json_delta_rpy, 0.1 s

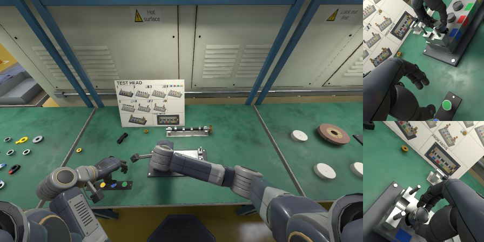R 422 85 89, 0 0 -100, 100 9 0, 22, tips 15 29 124, 24 66 125, 6 67 125, -10 43 56, -22 42 51. L 319 269 111, -1 0 -100, -87 50 0, 36, tips 15 -21 124, 23 -72 125, 7 -72 125, -10 -40 66, -21 -39 60. Base. Camera 111 -1 710, 66 -1 -75, -2 -100 0

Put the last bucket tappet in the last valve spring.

{"right": {"position": {"x": -0.1, "y": -0.1, "z": -2.6}, "grip": 0.08}}
